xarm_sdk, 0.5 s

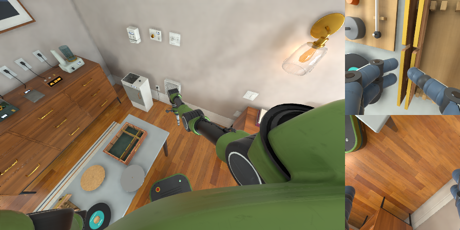R 600 -220 146, 0 0 -100, 100 0 0, 126, tips 0 -75 146, 12 74 147, -12 74 147. L 137 697 95, -28 -28 -92, 64 65 -40, 13, tips 0 16 146, 12 -14 146, -12 -14 146. Base. Camera 100 -21 1010, 51 -17 -84, -32 -95 0
right.set_servo_cartesian([600.4, -220.3, 145.6, -179.9, 0.0, 90.0])
right.set_gripper_position(850)
right.move_thumb(0.0, -74.8, 145.6)
right.move_index(11.5, 73.6, 146.7)
right.move_middle(-11.5, 73.6, 146.7)
left.set_servo_cartesian([137.4, 697.2, 95.4, -156.6, 0.1, 135.5])
left.set_gripper_position(86)
left.move_thumb(0.0, 15.5, 145.6)
left.move_index(11.5, -14.3, 146.4)
left.move_middle(-11.5, -14.3, 146.2)
base.move(0.0, 0.0, 0.0)

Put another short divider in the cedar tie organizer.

right.set_servo_cartesian([600.1, -219.9, 145.6, -179.8, -0.1, 90.0])
left.set_servo_cartesian([145.7, 703.6, 71.7, -156.7, 0.1, 135.4])
left.set_gripper_position(84)
left.move_thumb(0.0, 15.3, 145.2)
left.move_index(11.5, -13.8, 146.3)
left.move_middle(-11.5, -14.0, 146.1)
base.move(0.0, 0.1, 0.0)
